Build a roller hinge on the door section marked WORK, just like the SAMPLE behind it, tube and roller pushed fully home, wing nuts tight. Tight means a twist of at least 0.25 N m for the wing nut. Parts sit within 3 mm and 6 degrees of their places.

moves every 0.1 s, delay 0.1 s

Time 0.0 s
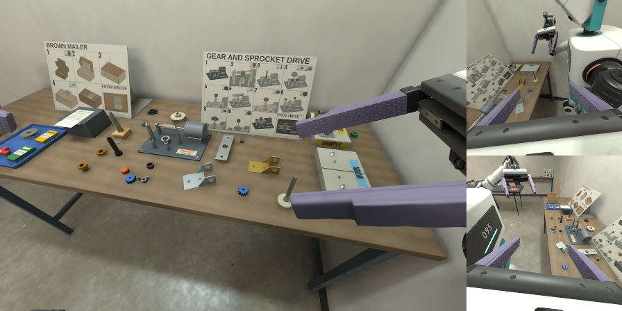C545 R519538287415549522530510595128e607573270 L437530276588546513514502401128e367540204 E506545

hold
R500497500 L500497500
R500490500e500490501 L500490500e500491501
R500482500e500482500 L500483500e500482500
R500478500e500479500 L500479500e500478500
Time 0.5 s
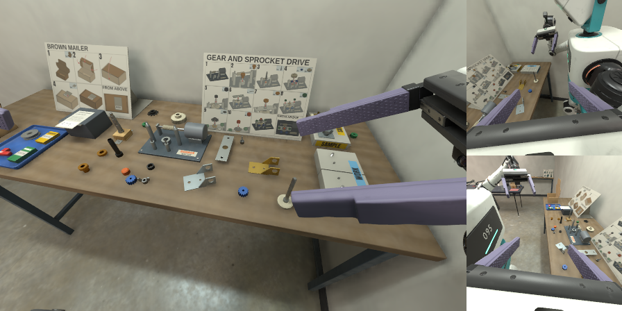C545 R519537287415549522530510595128e607573270 L437529276588545513514502401128e367539205 E506545

R500480500e500480500 L500479500e500479500
R500485500e500484497 L500484500e501481498
R500492500 L500492500e501489497
Le500499500
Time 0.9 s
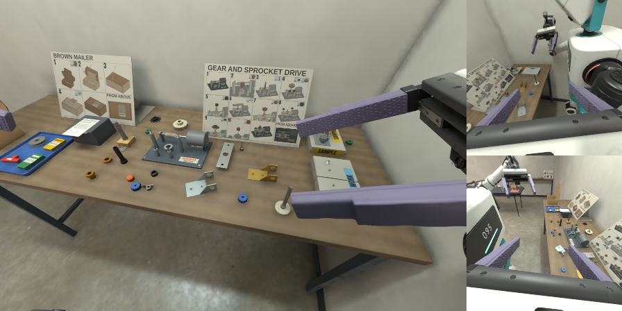C545 R519538287415549522530509595128e607574269 L437530276588546513514502401128e367540204 E506545

hold
hold
hold
hold
B500500503
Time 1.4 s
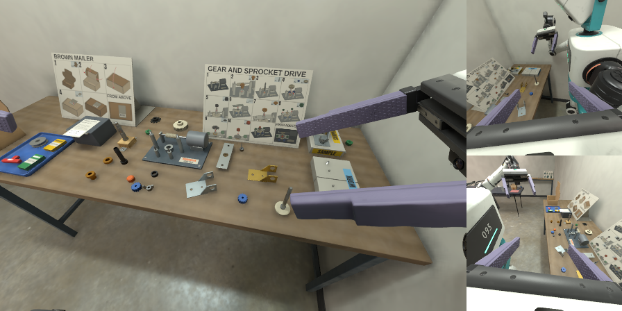C545 R519538287415549522530510595128e607573270 L437530276588546513514502401128e367540205 E506545

B500500510
B500500519
B500500528
B500500536
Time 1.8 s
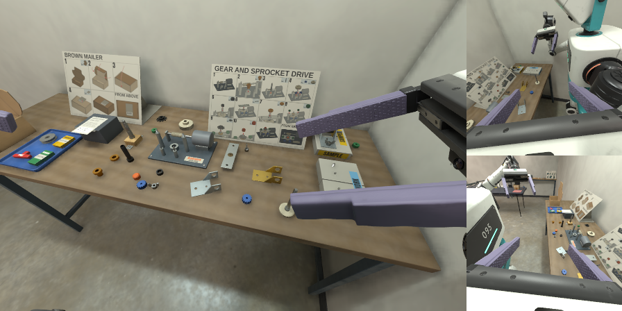C545 R519538287415549522530510595128e608573268 L437530276588546513514502401128e367540207 E506545

R499500500 B500500544
L500500499 B500500551
B500500557
B500500563
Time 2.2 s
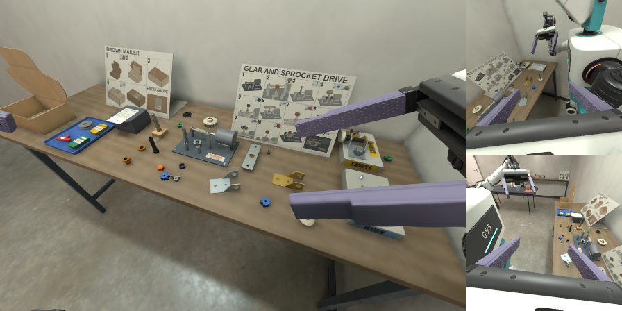C545 R519538287415549522530510595128e607573270 L437530276588546513514502401128e367540204 E506545

L499500500 B500500568
B500500572
B500500575
B500500577
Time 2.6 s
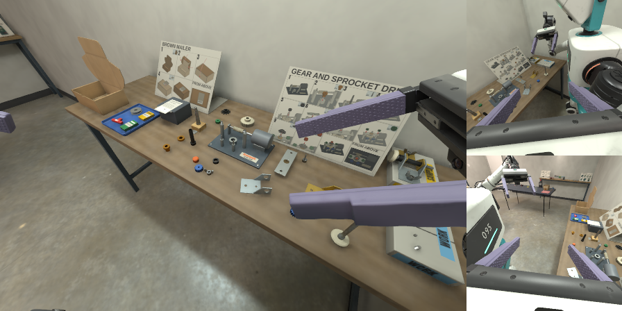C545 R519538287415549522530510595128e608573266 L437530276588545513514502401128e367540208 E506545

B500500579
B500500579
B500500579
B500500578
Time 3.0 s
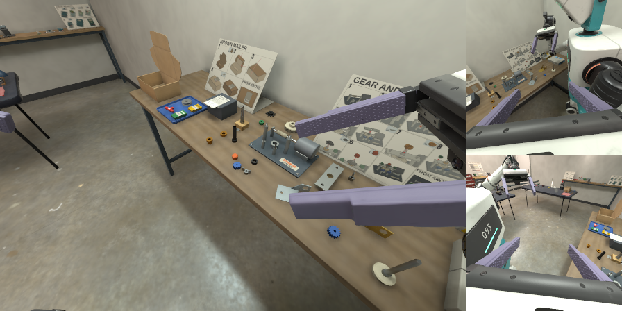C545 R519538287415549522530510595128e607573270 L437530276588545513514502401128e367540204 E506545

B500500575
B500500572
B500500568
B500500563
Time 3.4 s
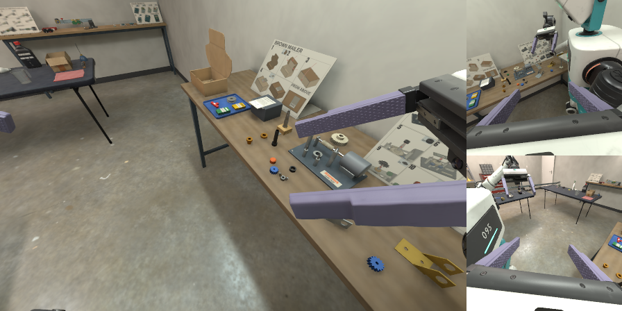C545 R519538287415549522530510595128e607573270 L437530276588545513514502401128e367540204 E506545

B500500557
B500500550
L501500500 B500500543
B500500536
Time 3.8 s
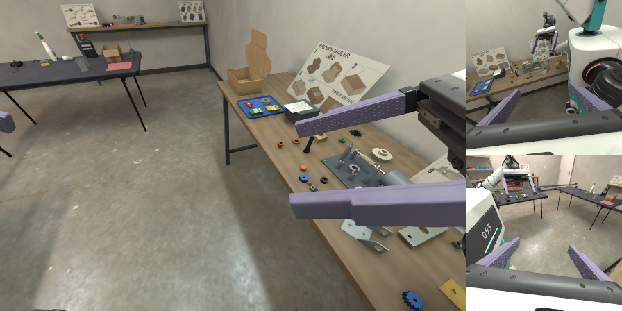C545 R519538287415549522530510595128e607573270 L437530276588545513514502401128e367540204 E506545

B500500528
B500500520
R501500500 B500500511
L501500501 B502500504
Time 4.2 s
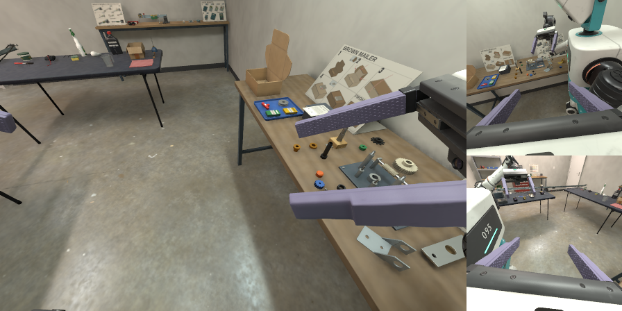C545 R519538287415549522530510595128e607573270 L437530276588545513514502401128e367540204 E506545

B508500500
L500500501 B518500499
B529500500
B539500501
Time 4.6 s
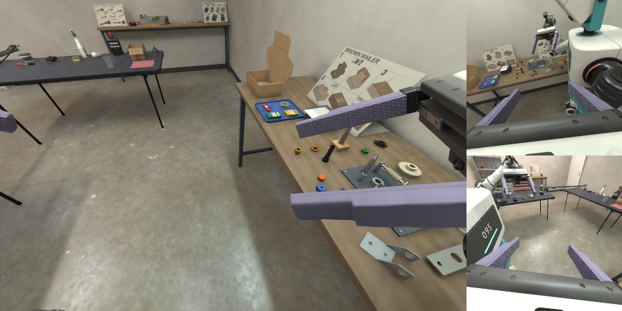C545 R519538287415549522530509595128e607574270 L437530276588545513514502401128e367540205 E506545

B548500501
B555500500
B559500500
B562500501
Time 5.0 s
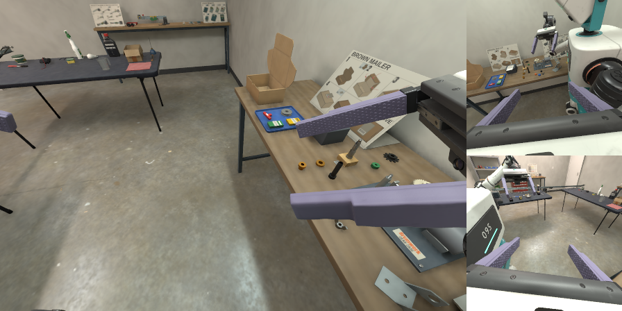C545 R519538287415549522530509595128e607573270 L437530276588546513514502401128e367540205 E506545

B564500501
B565500500
B563500500
B558500501
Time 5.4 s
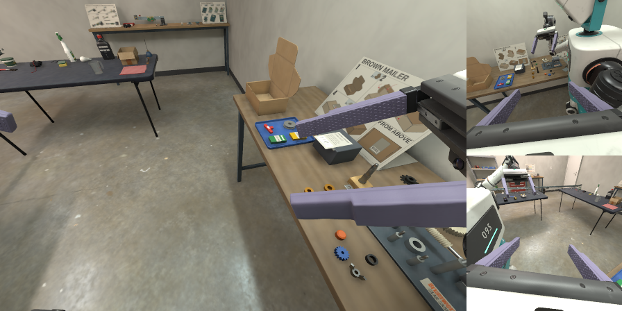C546 R519538287415549522530510595128e607573266 L437530276588546513514502401128e367540201 E506545

B552500501
B546500500
B538500500
B528500500
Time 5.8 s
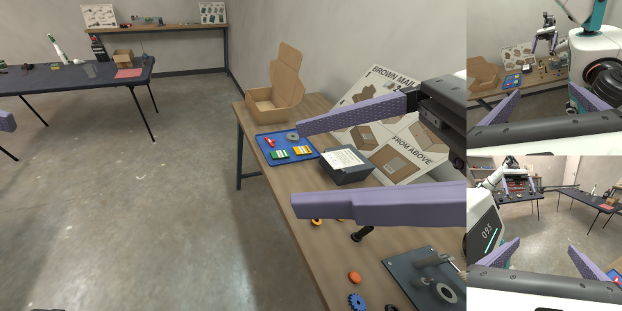C546 R519538287415549522530510595128e607573269 L437530276588546513514501401128e367540204 E506545

B517500500
B507500500
B501500497
B499500491
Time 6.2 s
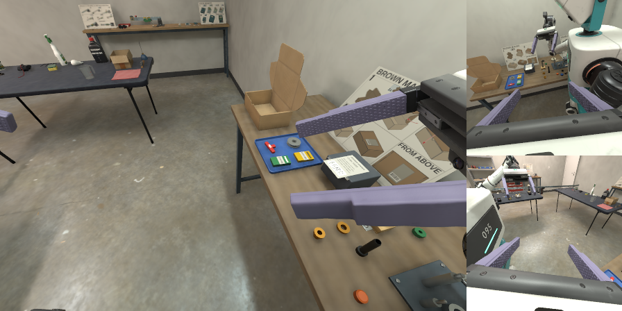C545 R519538287415549522530510595128e607573270 L437530276588545513514502401128e367540205 E506545

B500500484
B501500477
L501500501 B501500470
R501500500 B500500463
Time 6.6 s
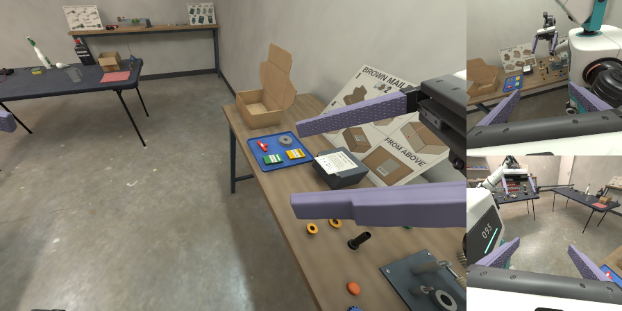C545 R519538287415549522530510595128e607573269 L437530276588545513514502401128e367540205 E506545

B500500457
B500500452
R500500500 B500500447
B500500441
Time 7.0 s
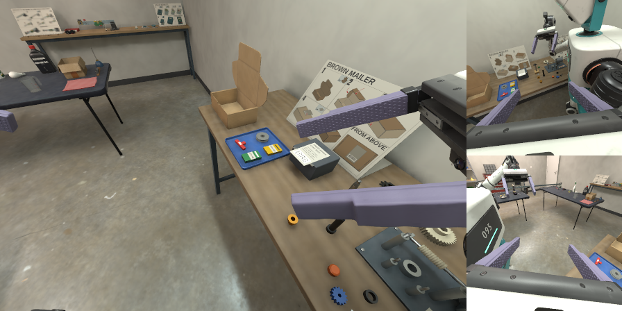C545 R519538287415549522530510595128e607574269 L437530276588545513514502401128e367540205 E506545

B500500436
B500500432
B500500429
B500500426
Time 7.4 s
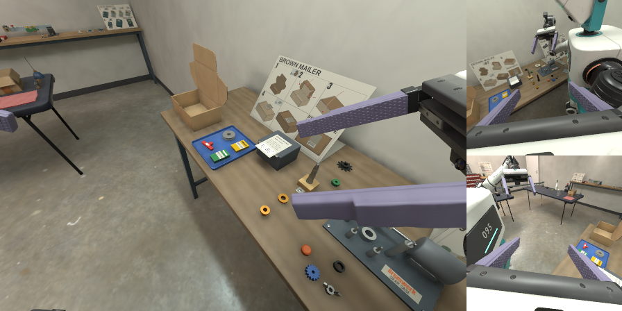C545 R519538287415549522530510595128e607573269 L437530276588545513514502401128e367540205 E506545

B500500423
B500500421
B500500420
L501500500 B500500419
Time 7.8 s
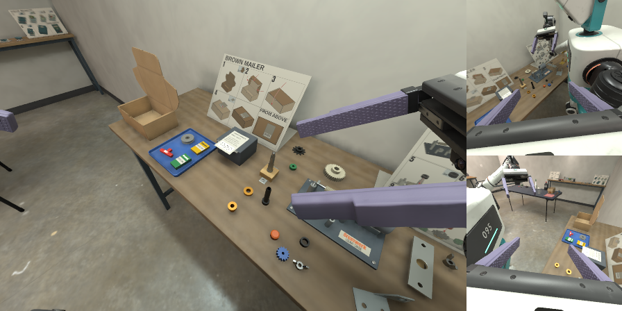C545 R519538287415549522530510595128e607573269 L437530276588545513514502401128e367540205 E506545

B500500418
L500500500 B500500419
B500500420
B500500422
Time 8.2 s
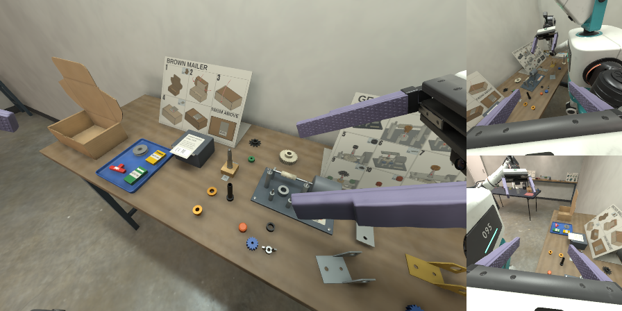C545 R519538287415549522530510595128e607574269 L437530276588545513514502401128e367540205 E506545

B500500424
B500500427
B500500430
B500500434
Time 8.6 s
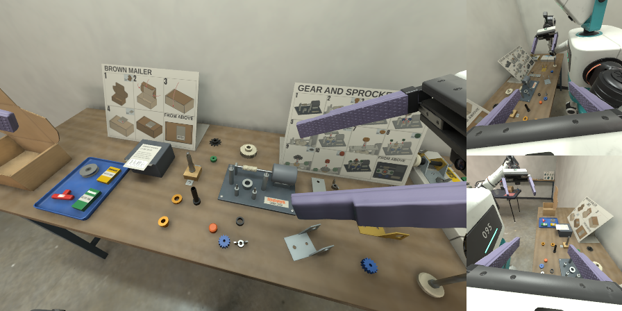C545 R519538287415549522530510595128e607574269 L437530276588545513514502401128e367540205 E506545

B500500438
B500500443
B500500448
B500500454
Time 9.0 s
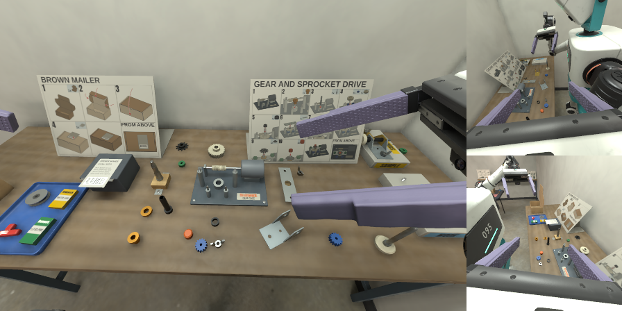C545 R519538287415548522530510595128e607574269 L437530276588546513514502401128e367540205 E506545

B500500460
B500500466
L499500500 B500500472
B500500479
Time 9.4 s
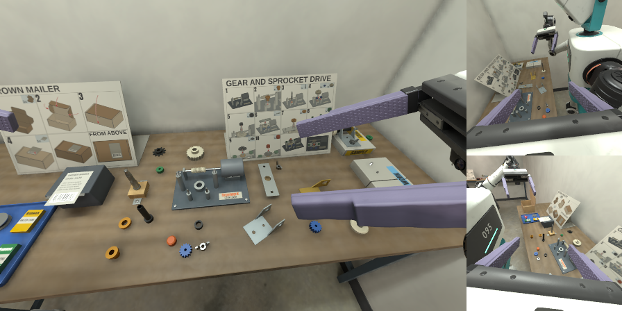C545 R519538287415549522530510595128e607574269 L437530276588546513514502401128e367540205 E506545

B500500486
R499500500 L499500499 B500500493
hold
L500500500
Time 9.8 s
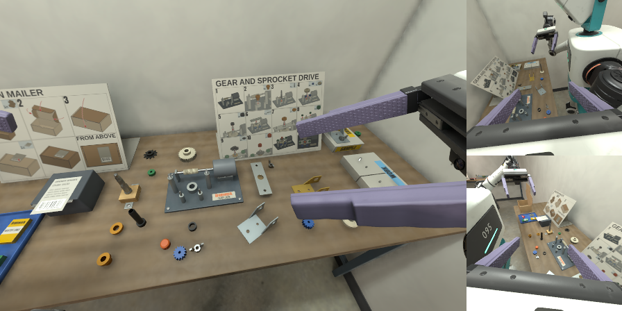C545 R519538287415549522530510595128e607573270 L437530276588546513514502401128e367540205 E506545

hold
hold
E497500
E479498
E450496
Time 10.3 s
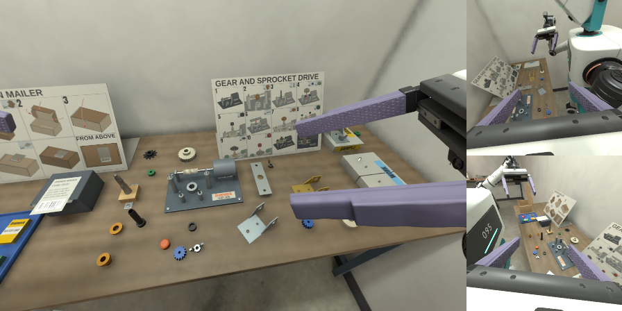C545 R518538287415549520528510596128e606573272 L436530274588545515516502401128e368540201 E505545

E425494
E417494
E433495
hold
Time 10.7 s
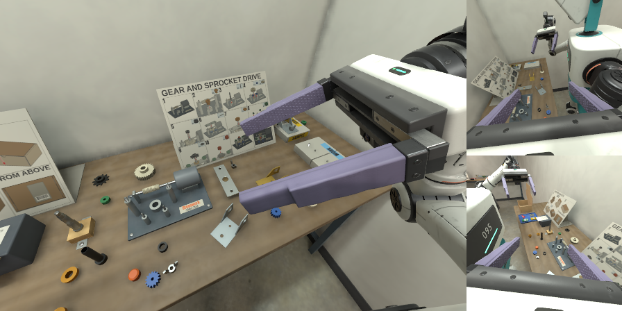C544 R499538289413549492496510599128e587574303 L425530251578546542547502412128e384540161 E486544

hold
hold
hold
hold
hold
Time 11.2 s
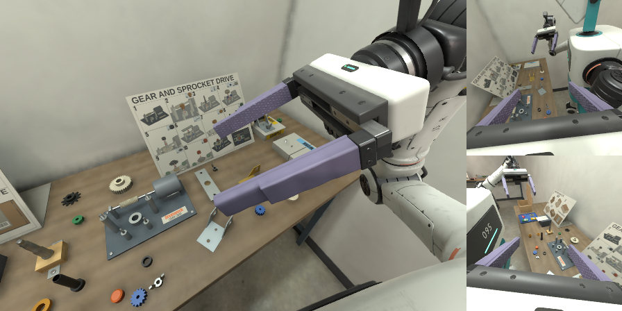C544 R495538289414549487490510599128e583574308 L424531247576546547552502415128e388540154 E483543

hold
R502504504500499499500
R505509510501498498500
R510517519501496497500
R514526526501494495460e514512486
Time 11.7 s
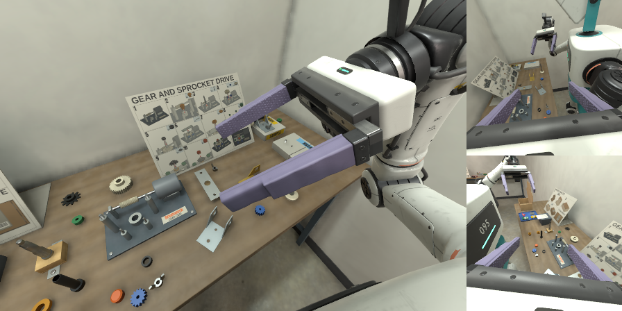C544 R498542294416551484487509599128e585577306 L424531247576545547552502415128e388540154 E483543

R517532533502493494460e527504485
R520536537503492493460e529497487
R521536539504492493500e525492490
R521536540504492493500e522487494
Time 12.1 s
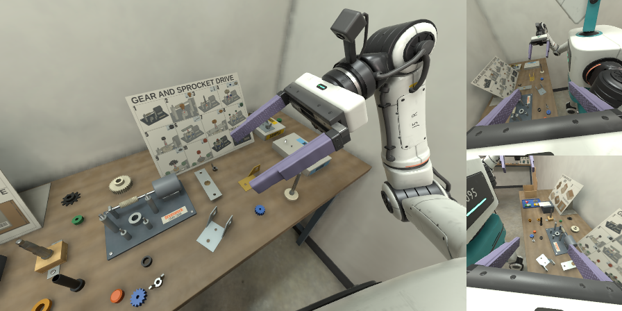C544 R506558310423559476475507597111e596577300 L424531247576545547552502415128e388540154 E483543

R521537540504492493461e519484498
R521537540504492493500e513483502
R521537540505492493500e507483505
R521536540506492494500e501485508
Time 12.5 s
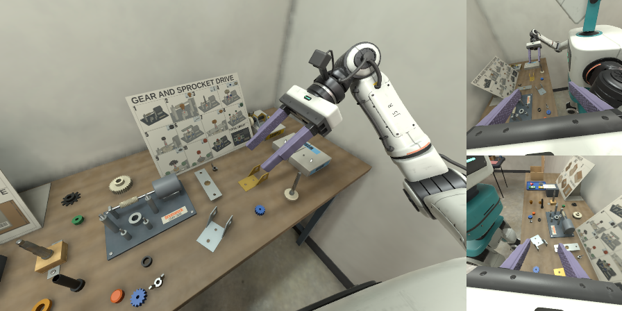C544 R515574328433568469463505593072e601570301 L424531247576545547552502415128e388540154 E483543

R521536540506492494500e497485510
R520536541505493494500e493484513
R520537541506493494500e488487514
R519537539506492494500e482492514
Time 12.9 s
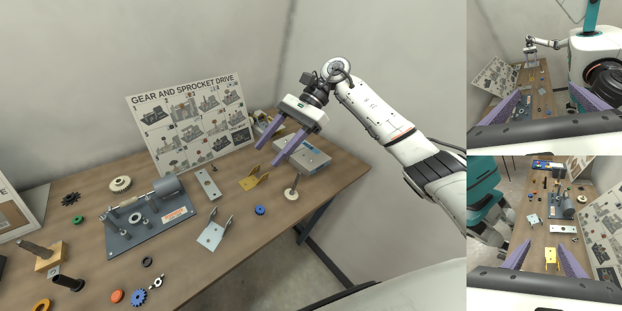C544 R525591346443575467452502588072e598564306 L424530247576546547552502415128e388540154 E483543

R516535533505493494500
R512531527505495496500
R507523518504497497500
R504515510503498498500
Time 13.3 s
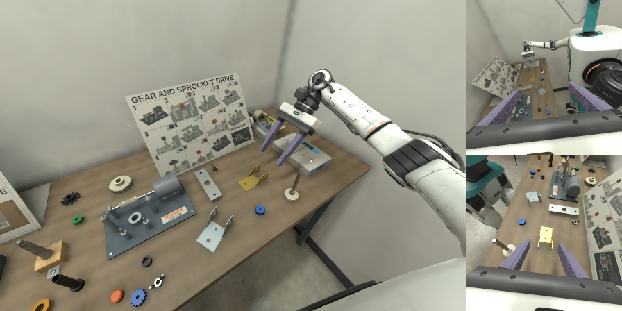C544 R531604357450580466444501583072e590562311 L424530247576546547552502415128e388540154 E483543

R501507505
hold
hold
hold
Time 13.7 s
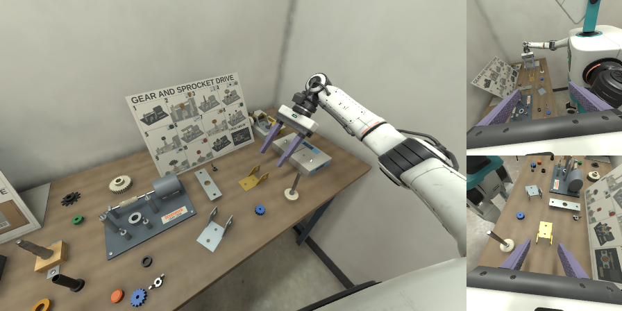C544 R531606359451581467444500583072e589563311 L424530247576546547552502415128e388540154 E483543

hold
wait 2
R498503498
R495508497
R492514495
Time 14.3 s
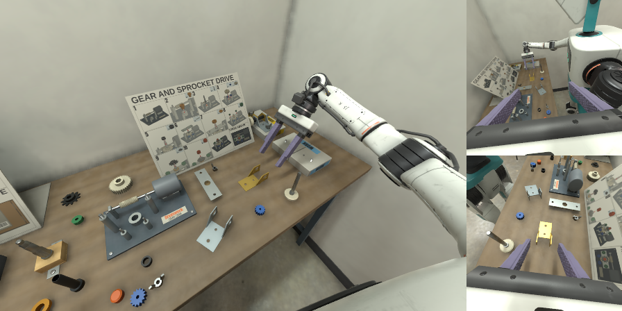C544 R530607358451581467444500583072e589563311 L424530247576545547552502415128e388540154 E483543

R489520492
R487522491500501500500
R487522491
R489520493
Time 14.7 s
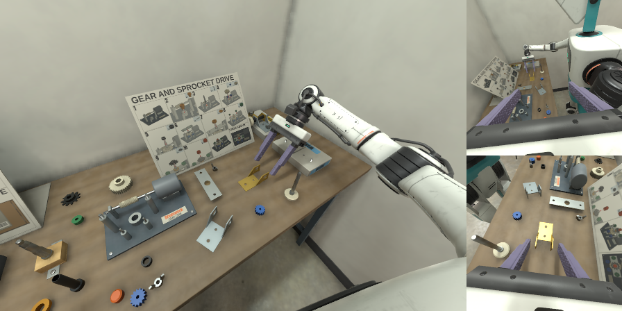C544 R525616355451581467444500583072e589569308 L424530247576546547552502415128e388540154 E483543

R491516494
R494510496
R497505498
hold
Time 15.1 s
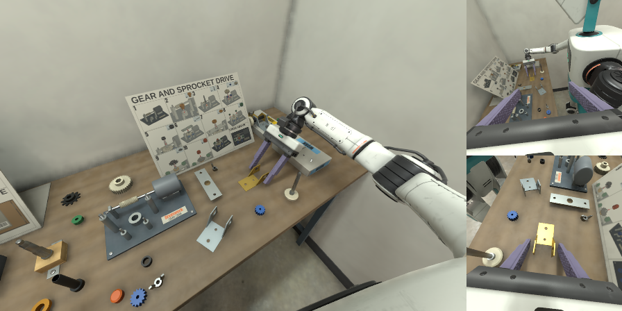C544 R522622352451581467444500583072e589571307 L424530247576546547552502415128e388540154 E483543

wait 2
R500500500500500500460
R500500500500500500460
R500500500500500500460
R500500500500500500460
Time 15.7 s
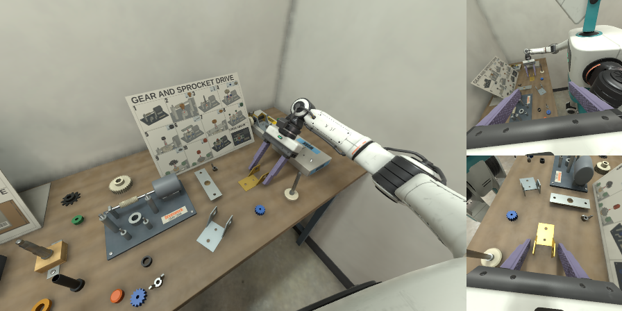C544 R522622352451581467444500583051e589571307 L424530247576545547552502415128e388540154 E483543

R500500500500500500490
R500500500500500500490
R500500500500500500490
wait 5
R500497500
R501493500
R503487503500504500500
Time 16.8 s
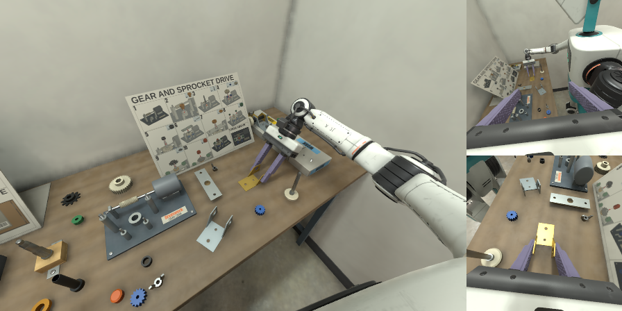C544 R522621352451581467444500583049e589571307 L424530247576546547552502415128e388540154 E483543

R507482507500510500500
R515480513500520500500
R523480519500529500500
R529482525500536501500
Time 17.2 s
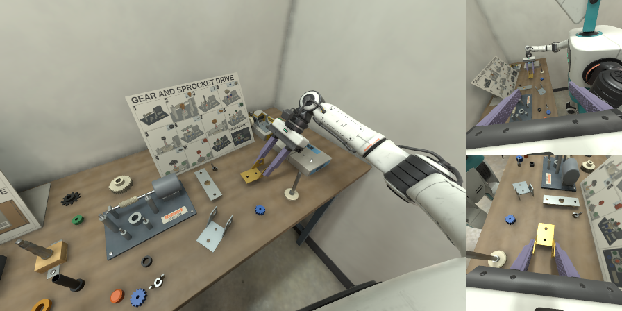C544 R528612358444581483471500596049e600568303 L424530247576545547552502415128e388540154 E483543

R534484528500541501500
R536485529500543501500
R537485529500543500500
R538488528499542500500
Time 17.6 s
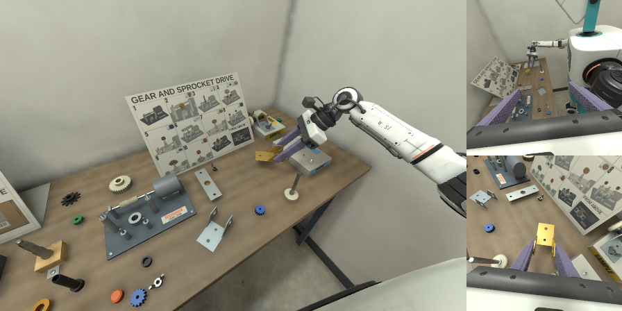C544 R542606369444581517528500596049e616563291 L424530247576545547552502415128e388540154 E483543

R538492527500541501500
R534498523500536501500
R528503518500529500500
R518506511500519500500
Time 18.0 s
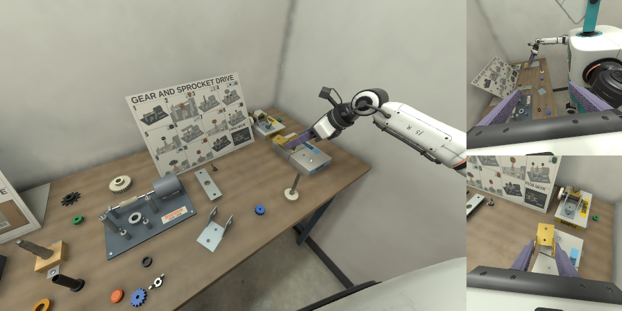C544 R558604381462581545576500565049e622558286 L424530247576545547552502415128e388540154 E483543

R509506505500510500500
R504504502
R501501501500501500500
hold
